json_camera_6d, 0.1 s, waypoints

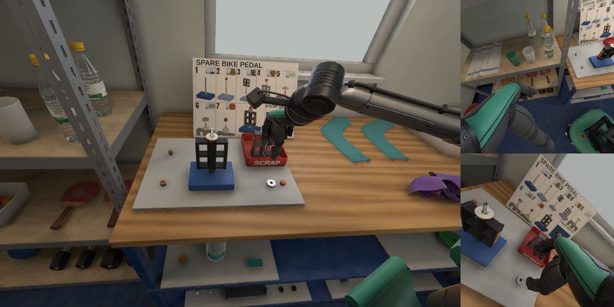R 107 -16 501, -7 78 62, -11 -63 77, 47, tips 15 16 124, 24 78 126, 6 78 125, -10 40 66, -21 39 59. L -468 7 65, 34 81 47, 35 36 -87, 96, tips 15 12 123, 21 -106 124, 4 -106 125, -13 -107 122, -28 -104 102. Base. Head -28 32. Camera 1287, 7 -78 -63
{"right": {"position": [0.107, -0.016, 0.501], "rotation": [-0.992, 0.012, -0.126, -0.106, -0.627, 0.772], "gripper": 0.047, "thumb": [0.015, 0.016, 0.124], "index": [0.024, 0.078, 0.126], "middle": [0.006, 0.078, 0.125], "ring": [-0.010, 0.040, 0.066], "little": [-0.021, 0.039, 0.059]}, "left": {"position": [-0.468, 0.007, 0.065], "rotation": [0.875, -0.456, 0.163, 0.349, 0.360, -0.865], "gripper": 0.096, "thumb": [0.015, 0.012, 0.123], "index": [0.021, -0.106, 0.124], "middle": [0.004, -0.106, 0.125], "ring": [-0.013, -0.107, 0.122], "little": [-0.028, -0.104, 0.102]}, "base": [0.000, 0.000, 0.000], "head": [-0.490, 0.551]}

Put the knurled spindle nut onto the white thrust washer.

{"right": {"position": [0.123, 0.032, 0.539], "rotation": [-0.993, 0.006, -0.122, -0.098, -0.627, 0.773], "gripper": 0.047, "thumb": [0.015, 0.017, 0.124], "index": [0.024, 0.077, 0.126], "middle": [0.006, 0.078, 0.125], "ring": [-0.010, 0.040, 0.066], "little": [-0.021, 0.039, 0.058]}, "left": {"position": [-0.468, 0.007, 0.065], "rotation": [0.875, -0.455, 0.163, 0.349, 0.361, -0.865], "gripper": 0.096, "thumb": [0.015, 0.012, 0.123], "index": [0.021, -0.106, 0.124], "middle": [0.004, -0.106, 0.125], "ring": [-0.013, -0.107, 0.122], "little": [-0.028, -0.104, 0.102]}, "base": [0.000, 0.000, -0.001], "head": [-0.490, 0.560]}
